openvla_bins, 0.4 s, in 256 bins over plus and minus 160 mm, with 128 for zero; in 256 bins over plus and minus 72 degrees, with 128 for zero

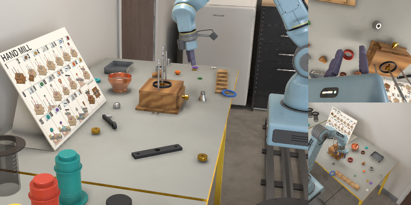R 145 -153 1630, 19 91 37, 18 34 -92, 41. Base. Camera 1312, 2 -94 -35

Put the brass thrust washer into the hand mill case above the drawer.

145 113 208 132 107 107 145 128 128 128
